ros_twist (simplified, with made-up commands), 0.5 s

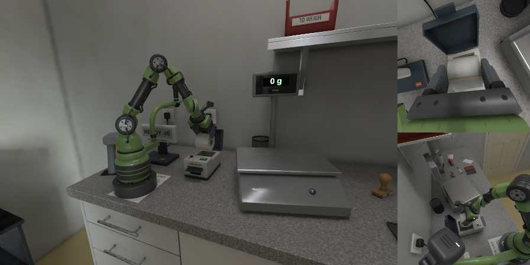R 218 262 186, 4 61 -79, 99 -10 -2, 65. Camera 572 -556 419, -42 87 -25, 91 42 -5

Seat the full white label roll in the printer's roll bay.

twist: {linear: {x: -0.003, y: 0.003, z: -0.016}, angular: {x: 0.00, y: -0.03, z: 0.07}}
gripper: {position: 0.061}
